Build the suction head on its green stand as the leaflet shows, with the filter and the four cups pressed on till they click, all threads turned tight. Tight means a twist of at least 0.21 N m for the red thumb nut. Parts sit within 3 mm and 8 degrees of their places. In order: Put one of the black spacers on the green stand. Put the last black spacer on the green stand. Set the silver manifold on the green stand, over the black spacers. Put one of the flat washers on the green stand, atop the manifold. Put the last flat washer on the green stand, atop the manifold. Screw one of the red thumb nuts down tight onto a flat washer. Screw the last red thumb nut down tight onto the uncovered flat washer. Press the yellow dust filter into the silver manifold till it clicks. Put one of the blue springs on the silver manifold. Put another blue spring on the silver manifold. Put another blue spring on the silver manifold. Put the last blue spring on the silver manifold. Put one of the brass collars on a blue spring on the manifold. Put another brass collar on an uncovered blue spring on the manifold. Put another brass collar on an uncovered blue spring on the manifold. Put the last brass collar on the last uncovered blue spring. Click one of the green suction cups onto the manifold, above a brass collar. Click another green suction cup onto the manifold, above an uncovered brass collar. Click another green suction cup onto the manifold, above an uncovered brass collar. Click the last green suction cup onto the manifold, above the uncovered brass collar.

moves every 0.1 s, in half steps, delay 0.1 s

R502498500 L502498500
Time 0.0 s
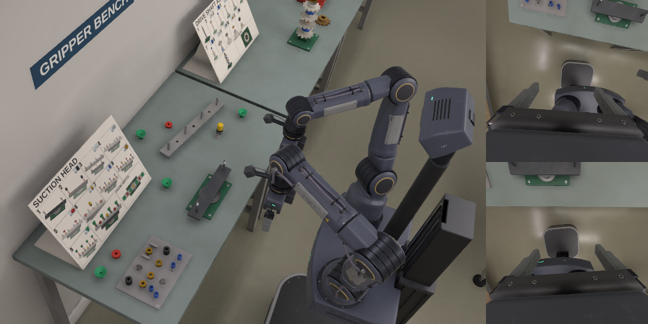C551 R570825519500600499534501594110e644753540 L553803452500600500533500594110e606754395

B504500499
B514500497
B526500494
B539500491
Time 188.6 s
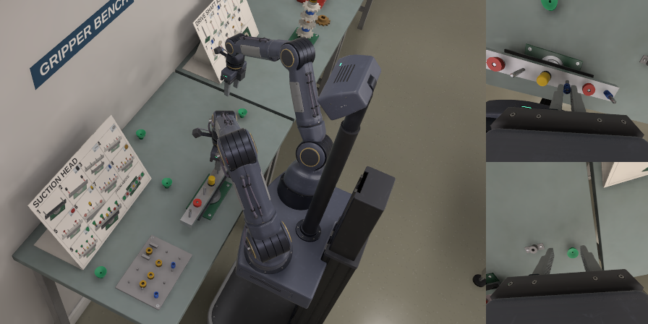C551 R527861634500600500557500582052e573766581 L517861535500600500523500597013e524759470

L502510498
L501510496
L501510496
L500510498
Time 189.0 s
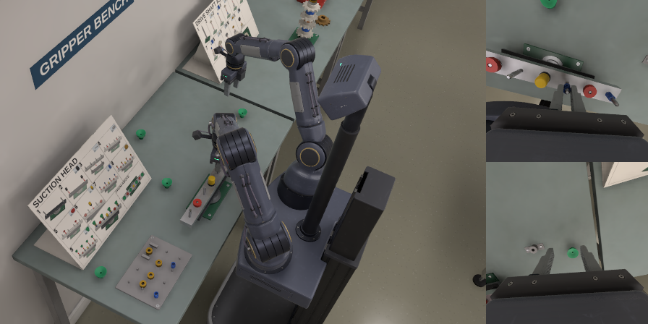C551 R527861634500600500557500582052e573766581 L517864535500600500523500597013e523759471

L500510498
L502510498
L501510496
L502510498
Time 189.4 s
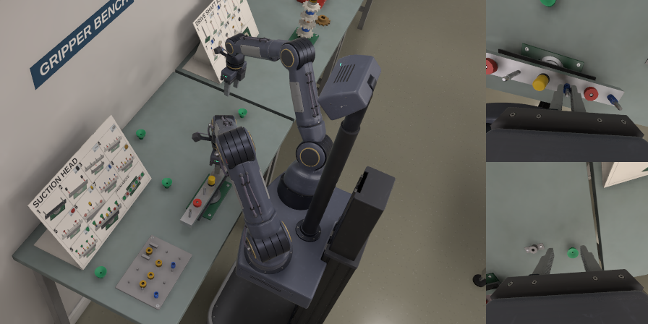C551 R527861634500600500557500582052e573766581 L517866535500600500523500597013e523760473

hold
hold
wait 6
L500498498500500500510
hold
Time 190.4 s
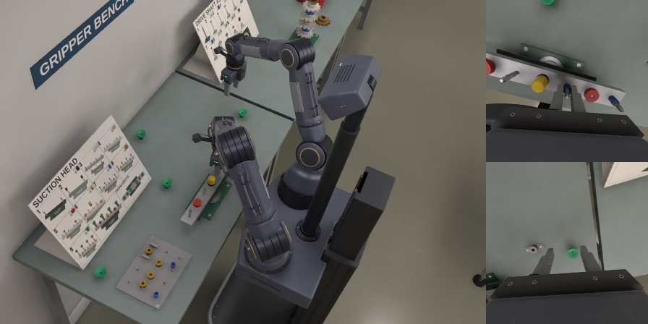C551 R527861634500600500557500582052e573766581 L517867535500600499523500597013e523760474

hold
hold
L502488498
L502464498
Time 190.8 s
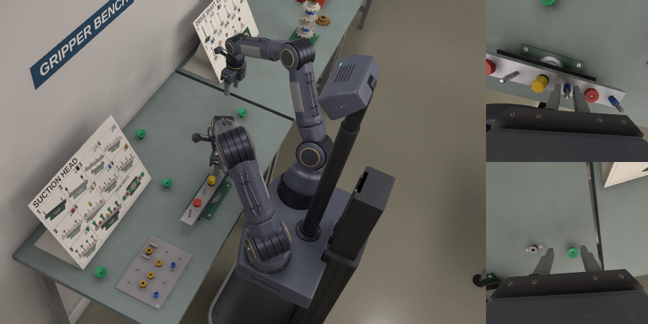C551 R527861634500600500557500582052e573766581 L517867535500600499523501597023e523760474

L501448492
L494448479
L484458458
L475468429500498500500
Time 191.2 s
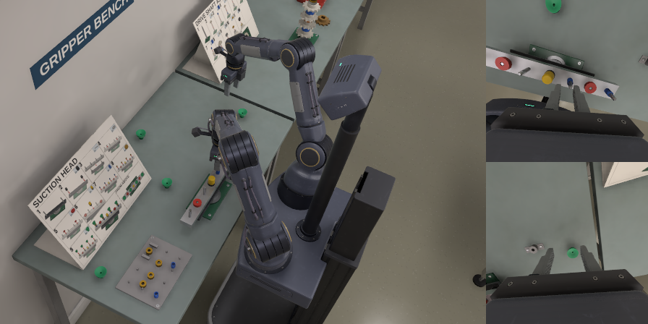C551 R527861634500600500557500582052e573766581 L516856531500600500523500597023e525757464

L467476408
L464484399
L464492399
L461496397
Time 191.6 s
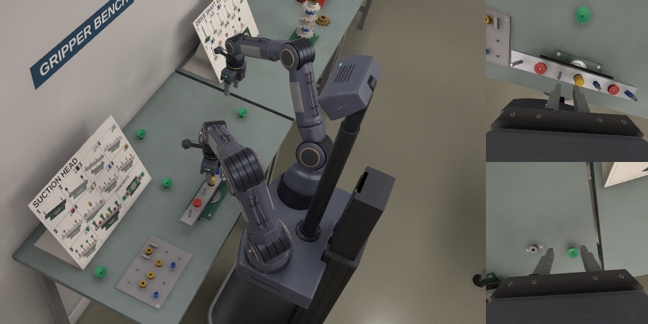C551 R527861634500600500557500582052e573766581 L509852513500600500522500597023e527754450

L464500399500498500500
L463504397
L463510397
L461516397
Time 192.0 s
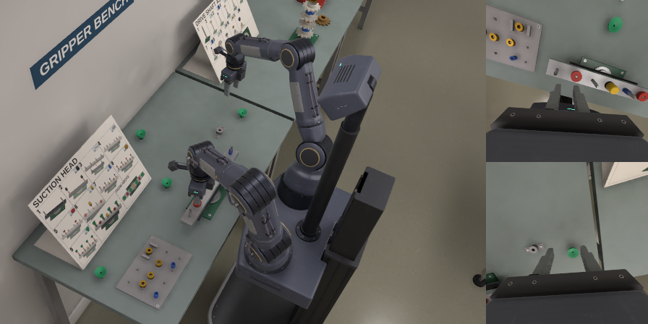C551 R527861634500600500557500582052e573766582 L500853490500600501521499598023e533754434

L462522401
L464528401
L467536404
L468546410498498500500
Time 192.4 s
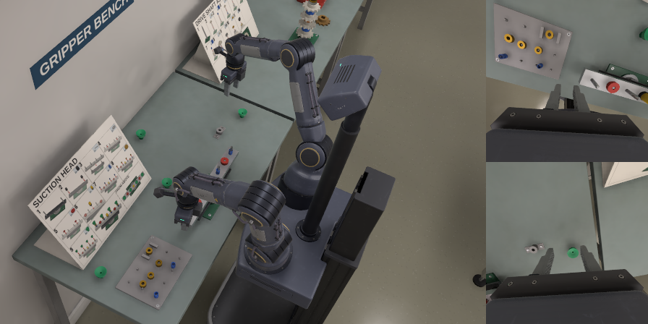C551 R527861634500600500557500582052e573766581 L491860466501600501522499598023e539754425

L469558418
L476574433
L483578450
L491566473
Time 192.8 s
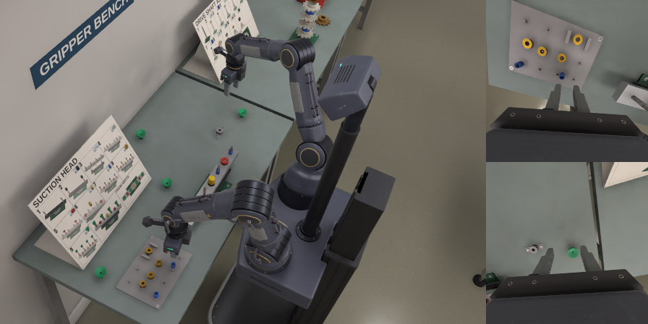C551 R527861634500600500557500582052e573766581 L486873452501600500521500598023e533755427

L498542490500498502500
L502518498
hold
hold
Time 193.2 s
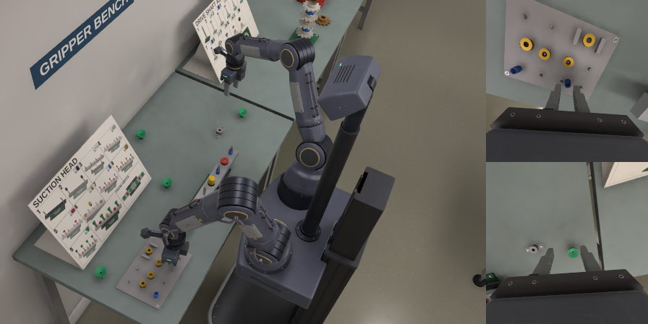C551 R527861634500600500557500582052e573766581 L485881450500600500520500598023e524757431

hold
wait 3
L502500502
hold
hold
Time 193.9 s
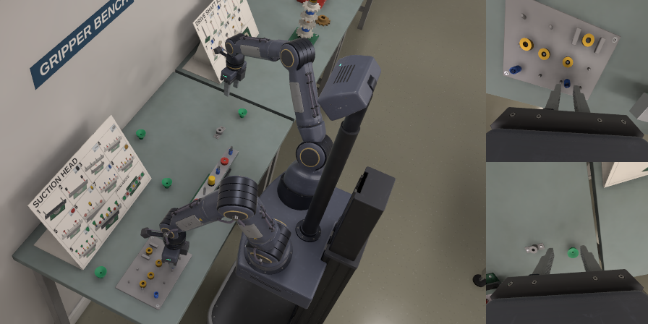C551 R527861634500600500557500582052e573766581 L485881450500600500520500598023e524757431

hold
L500512500
L498526500
L500526498
L502518498
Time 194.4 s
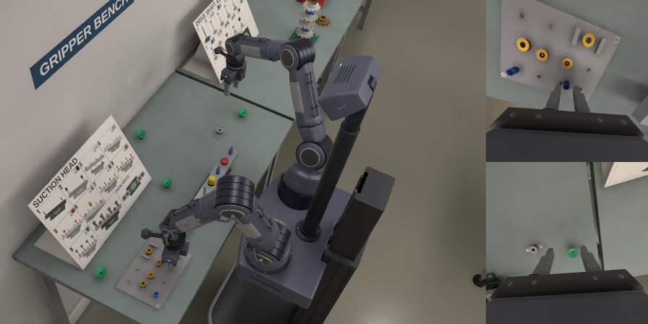C551 R527861634500600500557500582052e573766581 L485884451500600500520500598023e521758432

L502508500
L502502500
hold
hold
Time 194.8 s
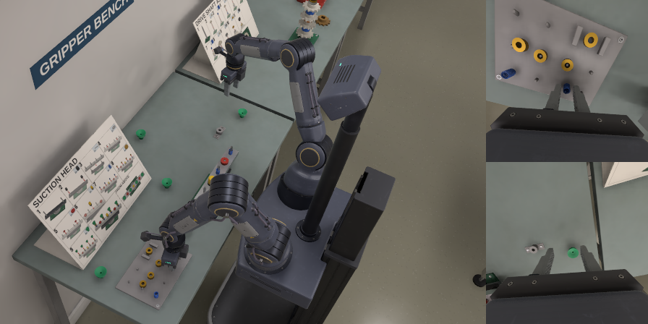C551 R527861634500600500557500582052e573766581 L485886451500600500520500598023e519759433

L502500500500500500485
hold
hold
hold
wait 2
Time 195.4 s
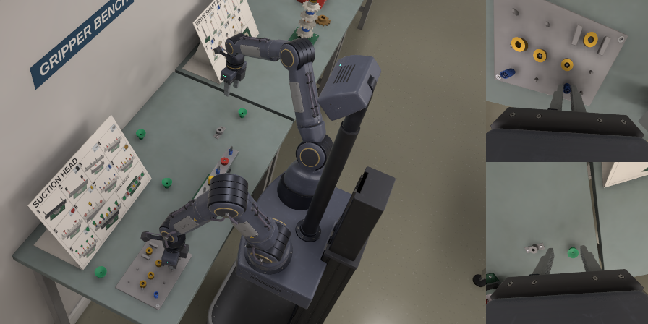C551 R527861634500600500557500582052e573766581 L485887451500600500520500598014e519759433

L500494498
L502470500
L503442504
L509418517
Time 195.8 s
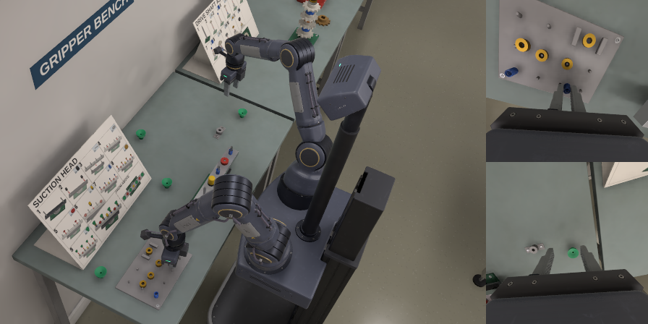C551 R527861634500600500557500582052e573766581 L485882451500600500520500598014e521758432

L514408534
L520412555
L524426569
L531438582
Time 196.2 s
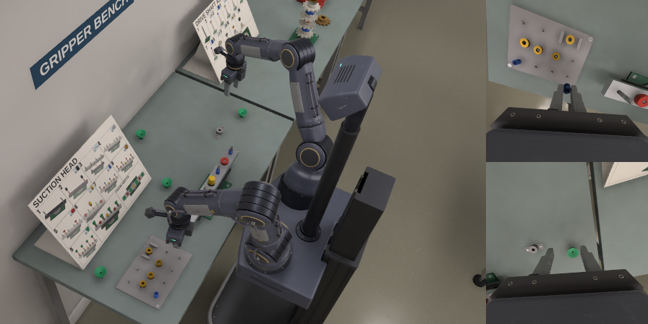C551 R527861634500600500557500582052e573766581 L489861462500600500520500598014e538754425

L534450589
L535460593
L536468599
L536480601
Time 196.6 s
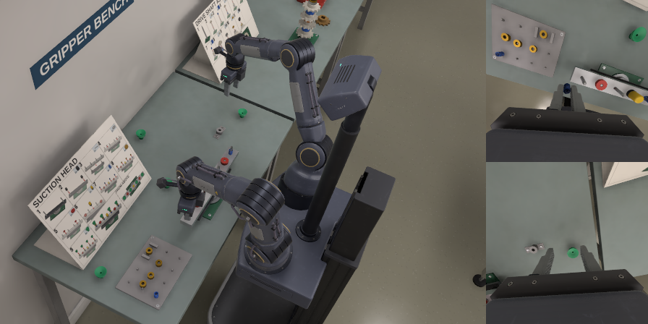C551 R527861634500600500557500582052e573766581 L496852483500600500520500598014e536754429

L536488601
L538496601
L537504593
L527516570
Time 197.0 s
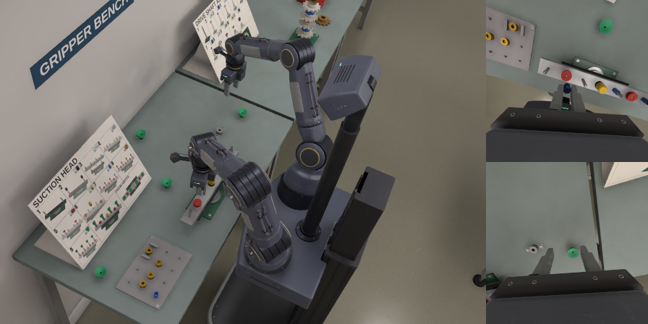C551 R527861634500600500557500582052e573766581 L504851505500600499520501598014e529754442

L516522544
L507514519
L505504503
L502500498
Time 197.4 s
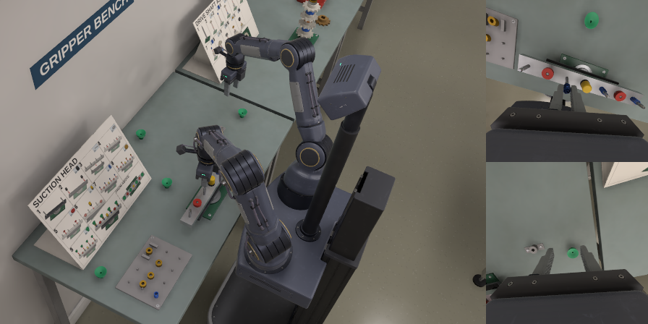C551 R527861634500600500557500582052e573766581 L506854512500600500520500598014e527754448

hold
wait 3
L501498496
hold
hold
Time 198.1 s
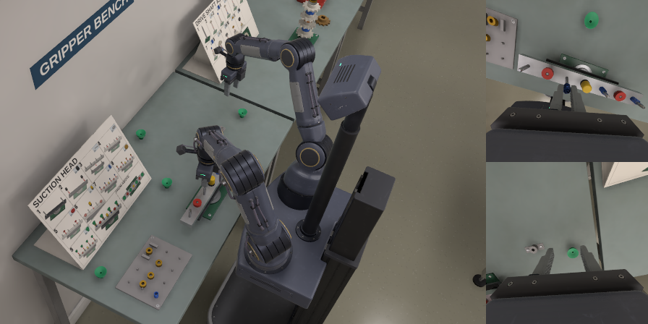C551 R527861634500600500557500582052e573766581 L506854511500600500520500598014e527754448

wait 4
L502502498
L502506498
L504510497
L504510497
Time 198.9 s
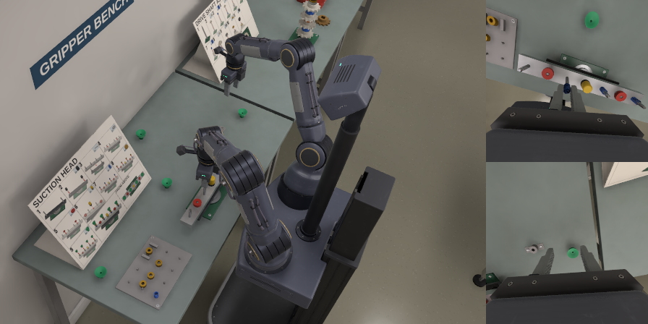C551 R527861634500600500557500582052e573766581 L506855511500600500520500598014e526755448

L502510498
L500510498
L502510498
L502510498
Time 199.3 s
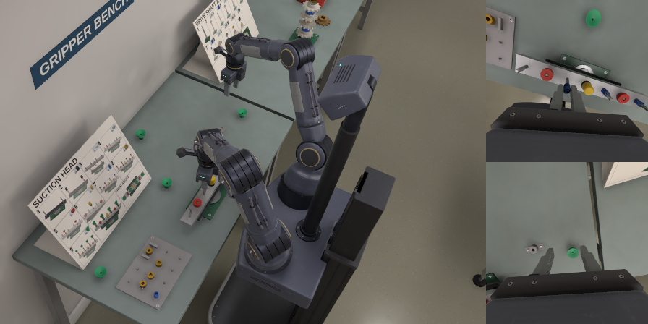C551 R527861634500600500557500582052e573766581 L506857511500600500520500598014e526755449

L502510498
L502498498
hold
hold
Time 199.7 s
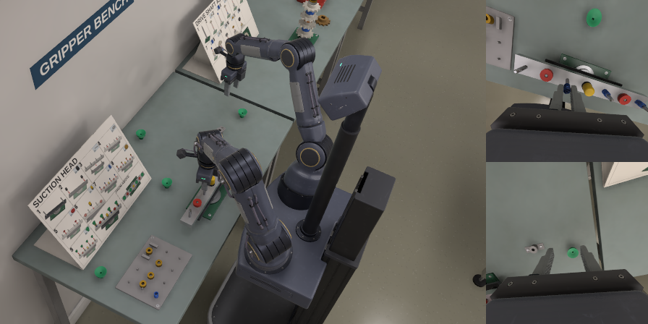C551 R527861634500600500557500582052e573766581 L506858511500600500520500598014e526755450

hold
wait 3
L500500500
L500502502
L500500500
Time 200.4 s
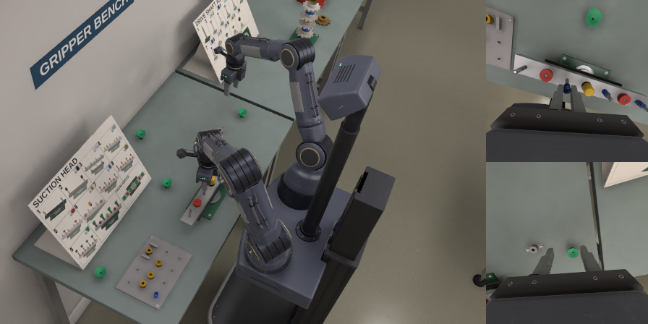C551 R527861634500600500557500582052e573766581 L506859511500600500520500598014e525755450

L499498496
hold
L501500494
L503500495
